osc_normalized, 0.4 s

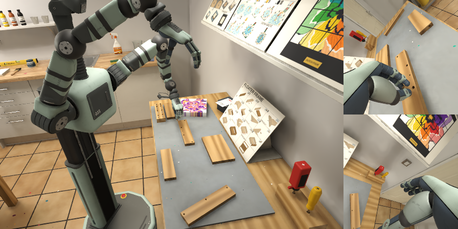R 554 -67 607, 0 0 -100, 100 0 0, 81, tips 13 -10 103, 18 89 104, 3 90 105, -11 90 102. L 342 386 94, -1 0 -100, -74 68 1, 3, tips 12 -32 104, 20 -47 105, 6 -47 105, -8 -34 56. Base. Camera 771 -665 816, -34 78 -53, 93 37 -7

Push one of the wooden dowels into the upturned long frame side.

[0.000, 0.000, 0.000, 0.000, 0.000, 0.000, -1.00, 0.000, 0.000, 0.000, 0.000, 0.000, 0.000, 0.000, 0.000, 0.000, 0.000, 0.000, 0.000, 0.153, -0.060, -0.142, -0.002, -0.003, -0.053, 0.97, 0.000, 0.000, 0.000, 0.000, 0.000, 0.000, -0.006, -0.004, 0.002, 0.000, 0.000, 0.000, 0.000, 0.000, 0.000]
